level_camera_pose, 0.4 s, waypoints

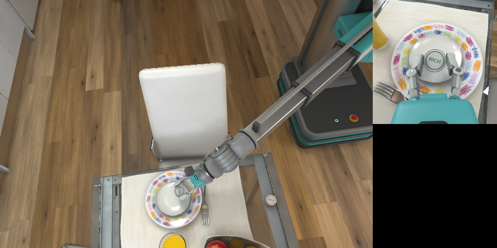R -107 940 244, -81 44 -39, -44 1 90, 36. Camera 1006, -8 88 47, 100 9 0
R473735311419544461456501590036

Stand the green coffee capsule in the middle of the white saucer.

R467740308425554463457501590034
